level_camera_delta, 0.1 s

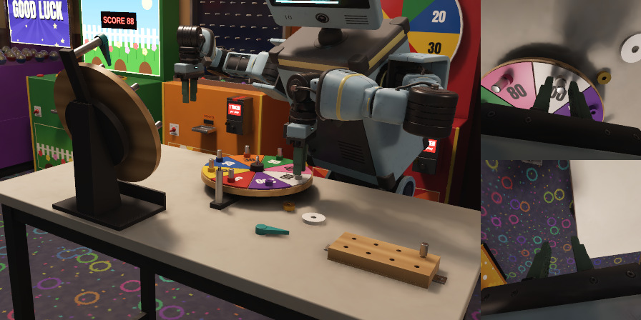R -165 298 1719, 0 100 0, -49 0 -87, 34. L 161 385 1229, -1 100 1, -39 0 -92, 26. Base. Camera 1304, 1 29 96, 100 -3 0

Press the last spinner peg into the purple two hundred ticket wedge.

R500500500 L500494500 B500500500
